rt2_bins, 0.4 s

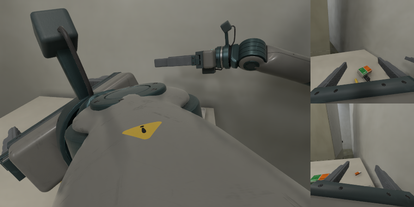R 699 29 204, 91 38 -16, 36 -92 -14, 101. L 532 435 228, 96 -12 -25, -3 -94 34, 122. Camera 207 529 372, 67 -61 -41, -68 -73 -1

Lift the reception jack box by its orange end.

0 101 164 119 113 141 146 70 161 114 104 152 140 83 22
